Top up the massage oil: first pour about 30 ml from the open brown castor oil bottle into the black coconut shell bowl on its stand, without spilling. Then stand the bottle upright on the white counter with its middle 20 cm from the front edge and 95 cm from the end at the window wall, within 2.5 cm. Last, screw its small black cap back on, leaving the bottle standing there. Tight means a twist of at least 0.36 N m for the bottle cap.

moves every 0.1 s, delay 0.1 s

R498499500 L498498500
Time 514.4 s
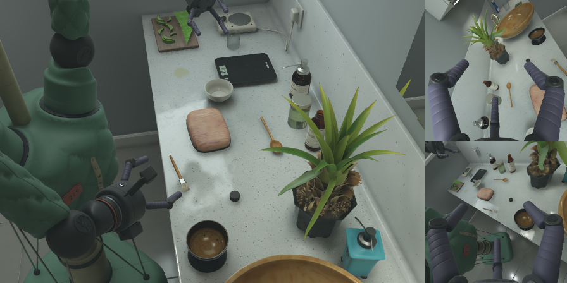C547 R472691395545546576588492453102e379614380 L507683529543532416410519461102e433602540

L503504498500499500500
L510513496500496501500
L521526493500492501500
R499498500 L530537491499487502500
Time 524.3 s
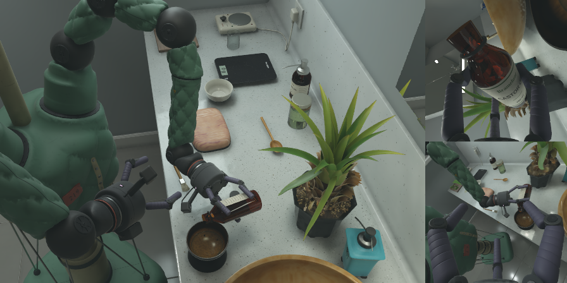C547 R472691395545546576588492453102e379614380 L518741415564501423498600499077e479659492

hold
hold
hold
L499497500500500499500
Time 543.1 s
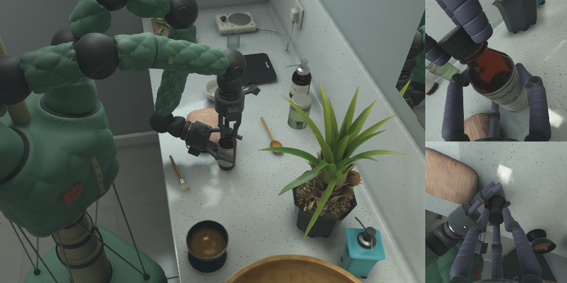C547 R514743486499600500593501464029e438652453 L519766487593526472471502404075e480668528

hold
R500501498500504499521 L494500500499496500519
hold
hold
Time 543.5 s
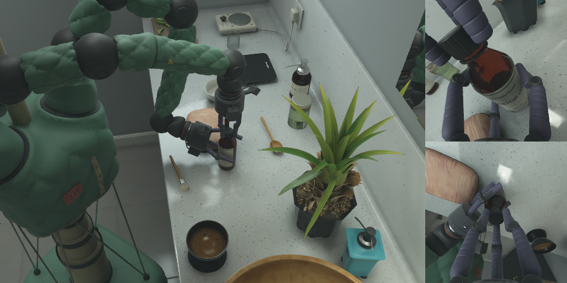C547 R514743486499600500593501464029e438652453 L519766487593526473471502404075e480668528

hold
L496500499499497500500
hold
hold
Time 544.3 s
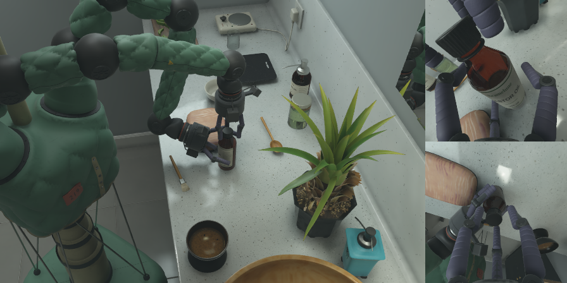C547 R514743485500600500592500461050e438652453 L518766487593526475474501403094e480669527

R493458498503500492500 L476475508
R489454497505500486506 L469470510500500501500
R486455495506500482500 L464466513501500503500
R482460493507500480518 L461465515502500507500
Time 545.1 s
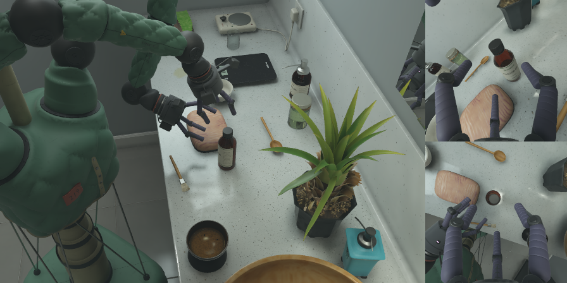C547 R506719482534593511587473459080e417622442 L497747496589539476474501403094e469647536

R474482492505500485500 L472478513502500510500e462453506
R480488494504500490500e477492490 L480485509501500507500e468466502
L489492505501500504500
hold
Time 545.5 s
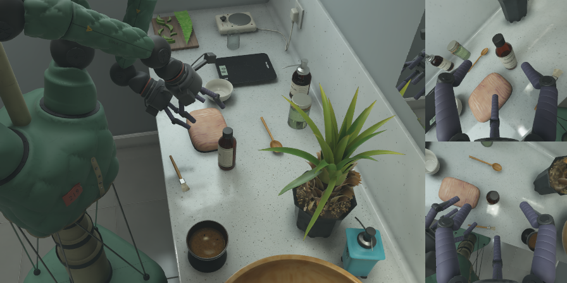C547 R498714480549585516582461457092e403615435 L488740500584549477474500403094e457630539

R498498500500500499500
hold
R498498500
hold
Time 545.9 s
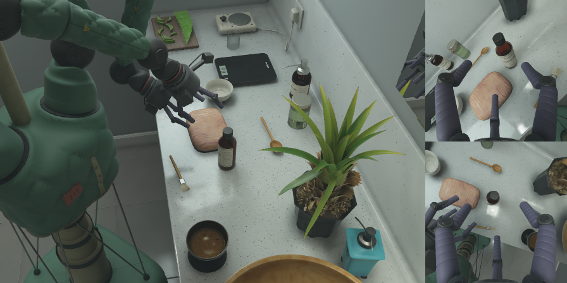C547 R497714480550585517581460457092e402614435 L488740501584550478474500403094e455628539

hold
L499498500
hold
hold
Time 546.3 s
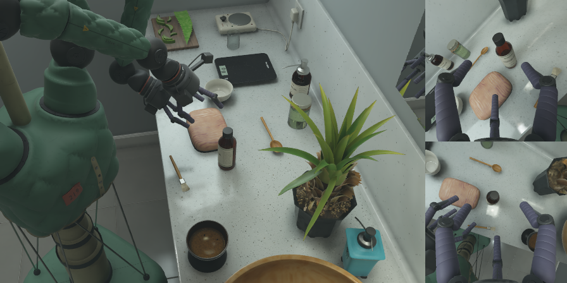C547 R497714480550585517581460457092e402614435 L488740500584550478474500403094e455628539

hold
hold
hold
hold
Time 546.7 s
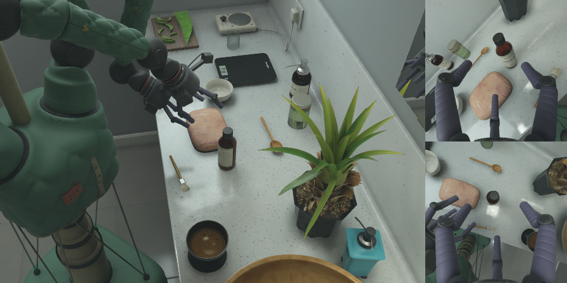C547 R497713480550585517581460457092e402614435 L488740501584550478474500403094e455628539

hold
hold
hold
hold
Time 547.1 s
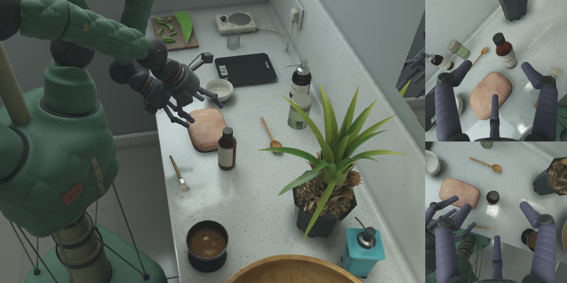C547 R497713480550585517581460457092e402614435 L488740501584550478474500403094e455628539

hold
hold
hold
hold
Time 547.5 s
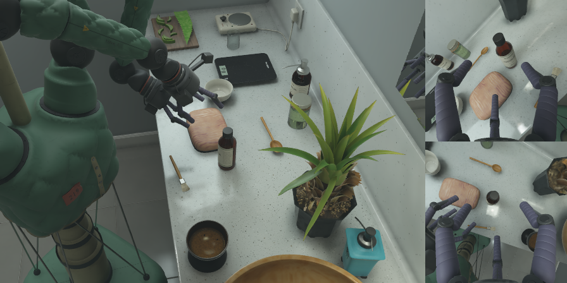C547 R497713480550585517581460457092e402614435 L488740501584550478474500403094e455628539

done
